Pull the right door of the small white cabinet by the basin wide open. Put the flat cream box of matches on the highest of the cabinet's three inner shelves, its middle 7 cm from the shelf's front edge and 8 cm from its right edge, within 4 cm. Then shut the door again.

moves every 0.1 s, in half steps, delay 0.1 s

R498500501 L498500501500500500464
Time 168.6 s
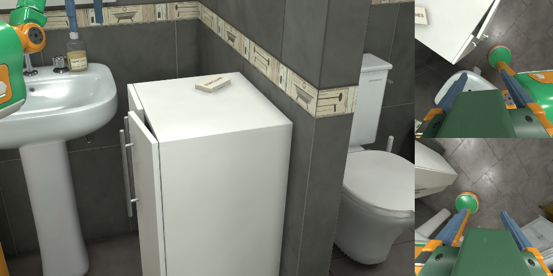C528 R395596406499600500453499412080e347551412 L424577535501600500454500411080e392540567

L501508498496500501500
L503520495489500501500e517522523
L506538491481500501500e525538540
L511554489473498501500
L515566483467498501500
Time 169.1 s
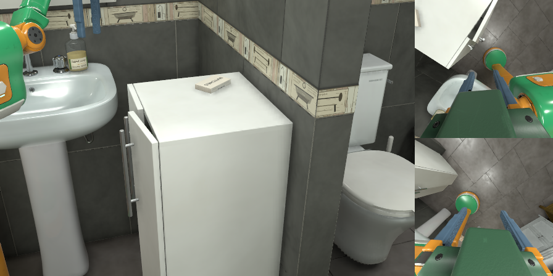C528 R395596406499600500453500412080e347551412 L426585533499599486454487412044e396548575

L516572479464498503500
L517578476464496503500e521594547
L518584472468490502500e503580534
L517584469478482505500
L514580471494472507500
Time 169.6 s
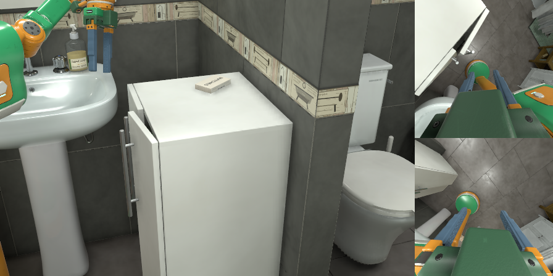C528 R395596407499600500453499412080e347551412 L432607525498590457462459417044e399569586

L511568474508468508500
L505550481516468509500
L504536486521470508500
L503526490519474505500e551516480
L504520493515476504500e532488480
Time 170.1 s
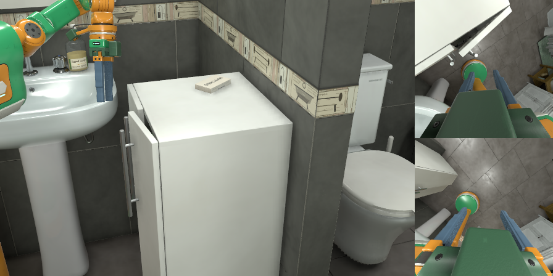C528 R395596407499600500453499412080e347551412 L434621520502595469490470405044e410573583

L502522492517476507500e520444470
L499528487521474508500
L500530484523472508500
L500530484523470508500
L506538487521472508500
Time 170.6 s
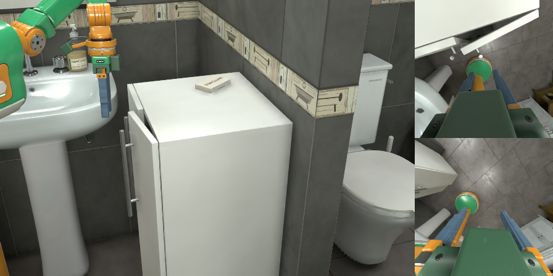C528 R395596407499600500453499412080e347551412 L435628516500599490516490402044e417554568

L514548495517476507500
L522556504511482505500
L526562511
L523558514500498500500
L515546512
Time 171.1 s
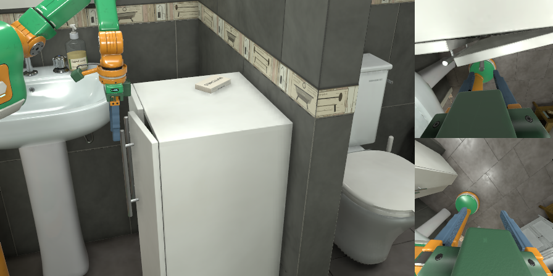C528 R395596406499600500453499412080e347551412 L440644516495600499529500404044e427556556

L509530506e514518495
Le507510498
hold
hold
hold
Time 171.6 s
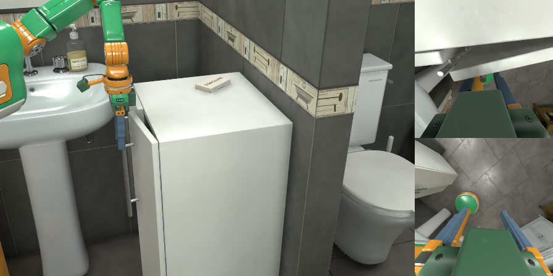C528 R395596407499600500453499412080e347551412 L442648517496600499529500404044e428558556

hold
hold
L497500503
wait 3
L501500502500500500490
L505500503500500500460
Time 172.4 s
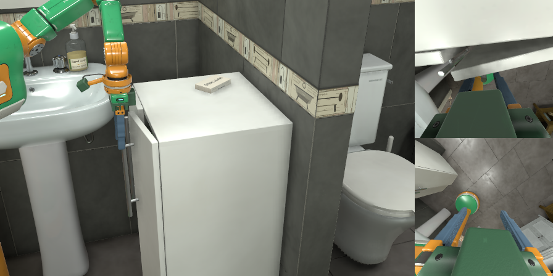C528 R395596407499600500453499412080e347551412 L442648517496600499529500404036e428558556

L505500503500498500464
hold
L499500502501500498500
L498500501
L493500496501494498500
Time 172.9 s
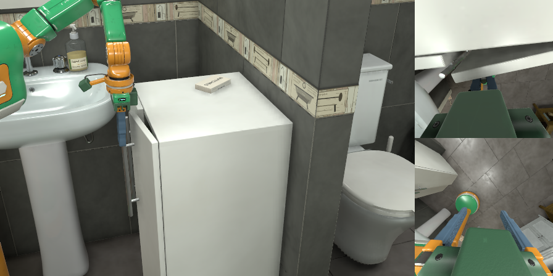C528 R395596406499600500453499412080e347551412 L443648517496600499529500404012e428558556

L484500490500488500500
L474500481500480500500e504498485
L468500473500474500500e506500485
L465498468500470500500e508500479
L464498464500466500500e511504474
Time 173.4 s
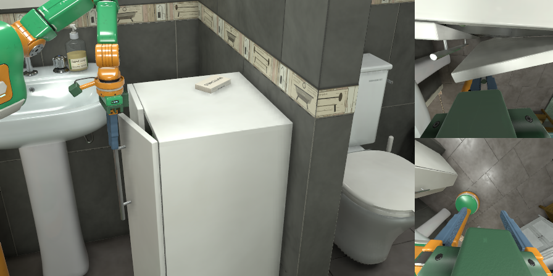C528 R395596407499600500453499412080e347551412 L436648511498600498549500413012e429557552

L468498458499466502500e514506471
L470498457499466502500e513506466
L474498458499470502500e513510466
L479498463499474502500e512512472
L483498471499480504500e510512480
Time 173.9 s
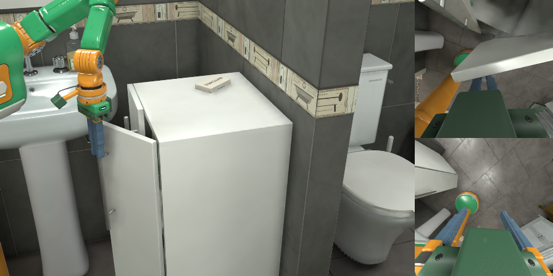C528 R395596406499600500453499412080e347551412 L430648500499600498574499432012e433558543

L489498480499486504522e507510488
L492498492e503506495
Le502506501
hold
L499498502
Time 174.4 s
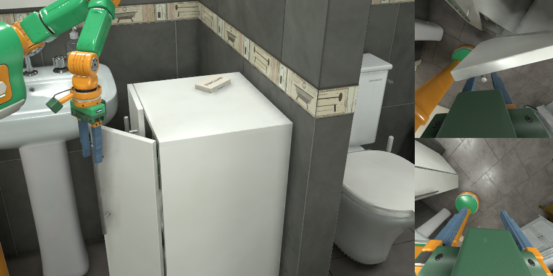C528 R395596406499600500453499412080e347551412 L428648497498600497578500437034e433559541

L498480499e499500512
L498456499e496498522
L499430498e486484527
L499412498498498499500e477472525
L501414502e478476527
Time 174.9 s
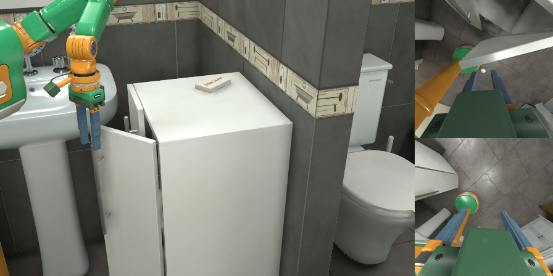C528 R395596406499600500453499412080e347551412 L428633497498600496578500438034e430555547

L511428511498498499500
L533456530496494501500
L551482549493492502500
L557500557493492502500
L556514554494492500500
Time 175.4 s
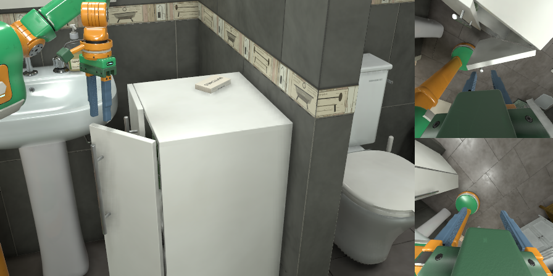C528 R395596406499600500453500412080e347551412 L438623505496599490581498442034e427559561

L536540536494494498500
L514560516497496497500
L501560498499496498500
L492548485
L482526474496496501500
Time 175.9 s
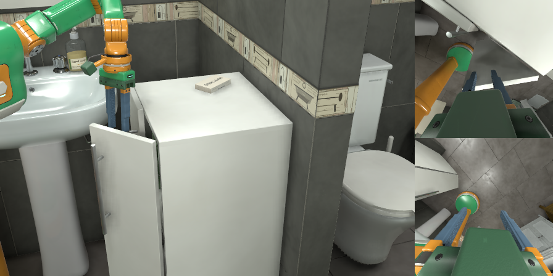C528 R395596407499600500453499412080e347551412 L443636509497599487584495445034e428565564

L474508464493490502500
L467500452489484503500
L465498445484480504500
L469498438482478504500
L477498438484480504500
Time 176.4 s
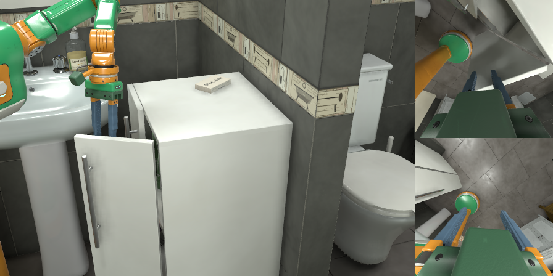C528 R395596407499600500453499412080e347551412 L435637495497597476591492459034e430562558

L485498448486484505500
L492498461489488503500
L495498472
L495492486
L492478508498500499500
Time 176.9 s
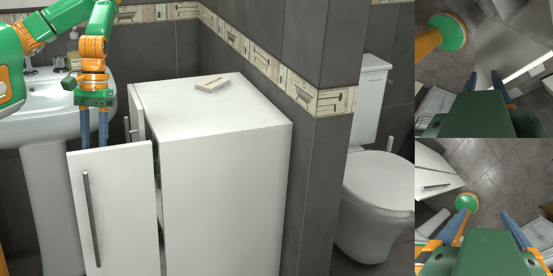C528 R395596406499600500453499412080e347551412 L433636485497595469594492468034e432560551

L488462528497498497540
L487444540497498495540
L486434544496498493540
L488444536497498495523
L493462525499500496500
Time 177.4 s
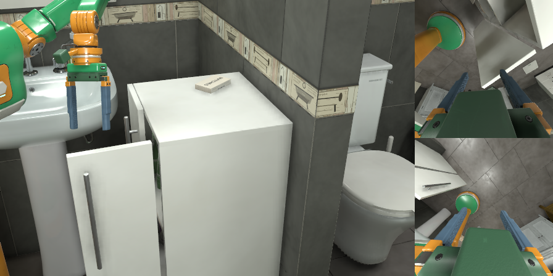C528 R395596407499600500453499412080e347551412 L430622494503594465595486471080e424560565

L496480514
hold
hold
hold
hold
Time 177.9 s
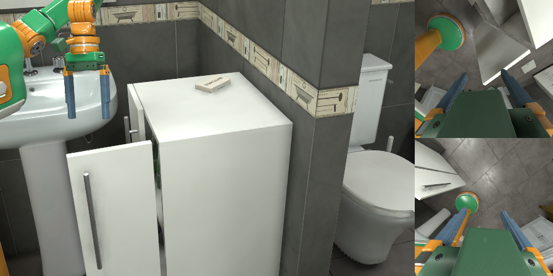C528 R395596406499600500453499412080e347551412 L430619496503594465594485470080e422560567

L503500503
L514498508502498494500
L529496516501498488500
L545492526502498484500
L561490537506496479500e485502519
L572488548507494475500e480500520
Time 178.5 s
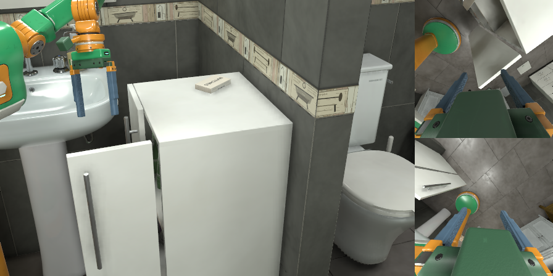C528 R395596406499600500453499412080e347551412 L438618500512594467593478471080e420562571

L578486558510494472500e479508525
L582484572512492470500e477512525
L584484582515492469500e476516527
L581486592518494470500e479522525
L573490598522494473500e482526522
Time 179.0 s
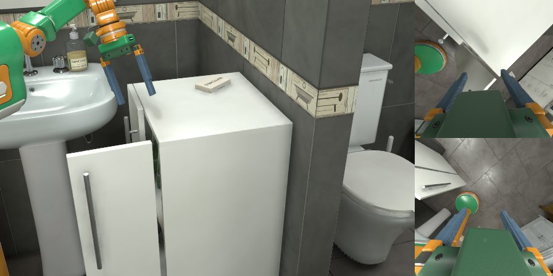C528 R395596407499600500453499412080e347551412 L460614519538590477586457473080e414567579

L566496601525494478500e487530517
L559502598528496481500
L550508592531498484500e497536510
L542514584534500488500e505534503
L534516575537504493500e513536499
